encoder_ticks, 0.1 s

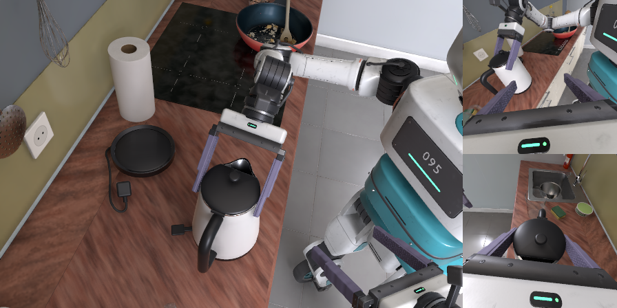R joints 74 45 -49 112 -102 75 14, 541 -91 233, 51 54 -67, 73 -68 0, 120. L joints 41 43 -10 125 -71 84 -26, 367 82 255, 5 -89 -45, -100 -2 -7, 128. Torso joints 388. Camera 731 275 879, -29 -56 -78, -93 35 9
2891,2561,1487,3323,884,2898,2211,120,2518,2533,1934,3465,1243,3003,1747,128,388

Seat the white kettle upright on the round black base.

2889,2569,1492,3328,884,2896,2212,110,2516,2534,1935,3467,1243,3003,1747,128,388
